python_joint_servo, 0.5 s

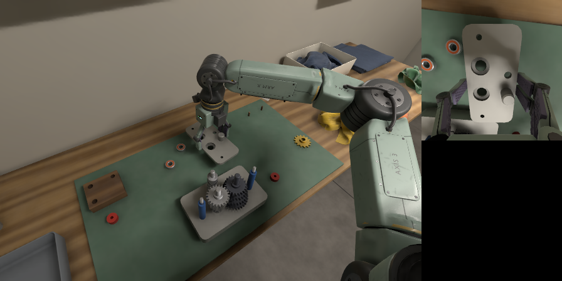R joints 53 106 -88 96 -74 90 38, 748 -34 904, 0 0 -100, 8 -100 0, 92. Torso joints 618. Base. Camera 369 227 1421, 54 -37 -75, -55 -83 1
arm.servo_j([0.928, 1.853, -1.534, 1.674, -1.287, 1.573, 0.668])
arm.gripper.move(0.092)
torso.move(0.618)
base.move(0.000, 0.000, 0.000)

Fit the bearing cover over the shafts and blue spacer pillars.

arm.servo_j([0.968, 1.897, -1.406, 1.757, -1.217, 1.665, 0.372])
arm.gripper.move(0.080)
